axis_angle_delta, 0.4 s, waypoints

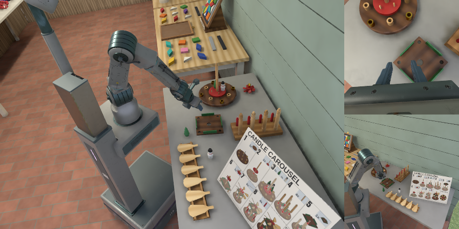R 307 -288 112, 48 -3 -88, -6 -100 0, 42. Base. Camera -507 -926 1027, 51 53 -67, 62 -78 -14

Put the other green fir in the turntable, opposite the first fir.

position: -6.6 -1.3 -0.9; rotation: 0.00 0.10 1.00 18.4
base: 0.0 0.0 0.0
